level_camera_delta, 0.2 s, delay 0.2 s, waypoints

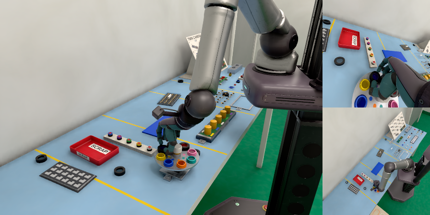R 7 457 701, -17 98 -4, -39 -3 92, 17, tips 19 25 107, 17 69 108, 6 44 63, -10 43 56, -22 42 51. Base. Camera 517, 0 41 91, 100 0 0

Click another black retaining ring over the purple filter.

R500499501500500500486t500499500i500499500m500500500r500500500l501499501 B500500500
